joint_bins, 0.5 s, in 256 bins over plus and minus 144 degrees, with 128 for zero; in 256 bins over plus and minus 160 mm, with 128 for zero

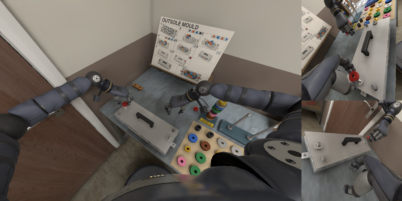R joints 50 73 -72 116 95 -47 -43, 411 -239 86, 0 -1 -100, 28 96 0, 46, tips 15 16 124, 23 77 125, 6 76 125, -10 40 65, -21 39 59. L joints 71 30 -82 82 103 -61 -53, 533 43 111, 0 0 -100, 10 99 0, 26, tips 15 -25 124, 24 -67 125, 6 -67 125, -10 -42 57, -22 -42 51. Torso joints 726. Base. Head -14 52. Camera 123 -18 630, 60 -15 -79, -25 -97 0

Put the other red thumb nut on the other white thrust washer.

123 133 128 130 100 138 172 126 128 127 128 128 129 128 128 130 128 128 128 128 128 128 128 128 129 128 128 128 128 127 31 128 128 128 128 128 128 128 128 128 128 128 128 128 128 128 128 128 128 128 128 128
